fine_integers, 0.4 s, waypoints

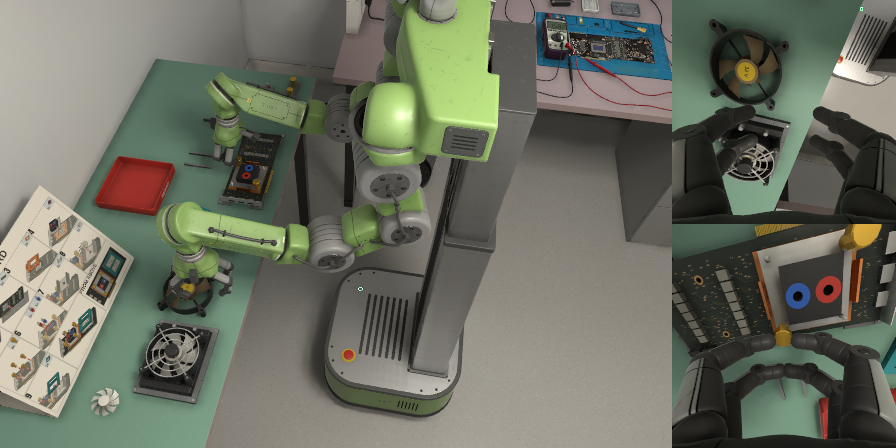R 536 -154 42, 7 0 -100, 17 99 1, 14, tips 18 -15 131, 18 15 130, -18 6 130, -18 -6 129. L 457 298 115, 0 0 -100, -97 -24 0, 61, tips 18 38 141, 18 -38 140, -18 -39 140, -18 39 140. Base. Camera 43 892 1295, 11 -57 -82, -98 -18 0
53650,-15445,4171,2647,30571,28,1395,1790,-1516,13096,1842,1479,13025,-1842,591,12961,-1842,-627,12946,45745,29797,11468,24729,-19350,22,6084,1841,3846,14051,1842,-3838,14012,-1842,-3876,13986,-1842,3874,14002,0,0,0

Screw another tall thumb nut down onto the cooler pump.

52724,-16845,4080,16046,26208,-578,0,1796,-1083,12899,1842,862,12744,-1842,225,12784,-1842,-262,12771,45764,29801,11459,24728,-19349,16,6125,1841,3858,14050,1842,-3844,14020,-1842,-3874,13966,-1842,3904,14007,-1,-2,0
